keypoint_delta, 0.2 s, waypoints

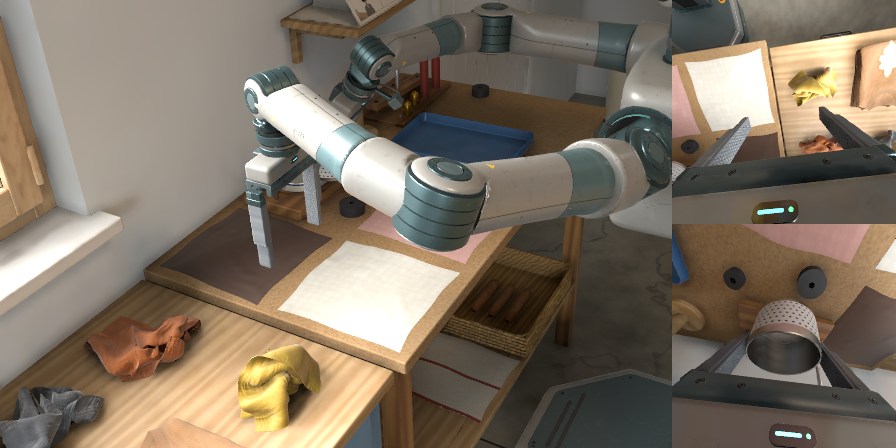R -79 866 1658, -41 89 21, -46 0 -89, 115. L -130 763 1156, 0 100 0, -53 0 -85, 128. Base. Camera 990, -4 54 84, 100 7 0

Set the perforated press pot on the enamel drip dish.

R446501528494498493502497508 L500500500 B500500500
